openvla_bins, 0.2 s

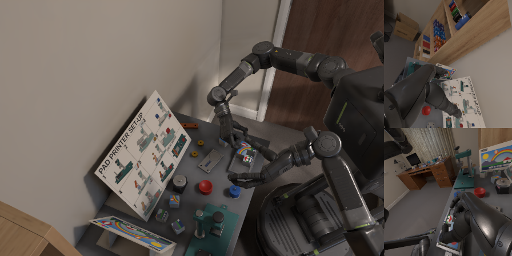R 216 57 1226, 76 61 22, -40 71 -57, 29, tips 16 16 107, 16 78 108, 6 44 74, -10 40 66, -21 39 59. L 135 86 836, -82 -23 52, 42 -86 28, 96, tips 15 12 123, 21 -106 124, 4 -106 125, -13 -107 122, -28 -104 102. Base. Camera 1903, -3 -63 -77

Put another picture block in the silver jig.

128 127 129 128 128 128 78 128 128 128 128 128 128 128 128 128 128 128 128 128 128 128 128 126 129 127 128 128 255 128 128 128 128 128 128 128 128 128 128 128 128 128 128 128 130 135 126
